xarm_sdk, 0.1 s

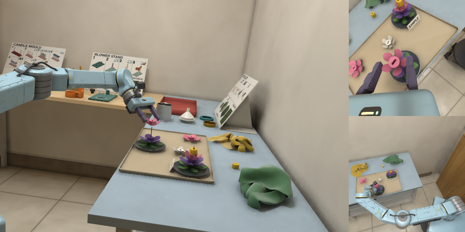R 711 57 117, -3 -80 -60, -100 5 -1, 54. Base. Camera -18 -666 389, 76 61 -24, 65 -75 12
arm.set_servo_cartesian([711.1, 56.7, 116.6, -179.3, -53.4, -93.2])
arm.set_gripper_position(634)
base.move(0.0, 0.0, 0.0)

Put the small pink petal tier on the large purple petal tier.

arm.set_servo_cartesian([710.7, 56.8, 108.1, -179.4, -53.4, -93.2])
arm.set_gripper_position(560)
base.move(-0.1, 0.1, 0.0)
